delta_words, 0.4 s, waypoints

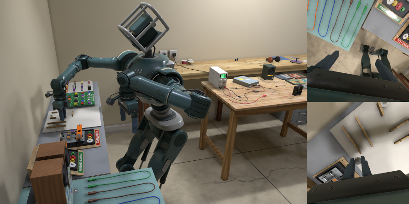R -530 681 1273, -1 100 0, 10 0 99, 19. L -105 523 923, 0 100 0, -49 0 87, 110. Base. Camera 755, 0 41 91, 100 0 0

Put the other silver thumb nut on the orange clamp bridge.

R right 49 up 14 near 29 ccw 35 close 5 L right 0 B500500500
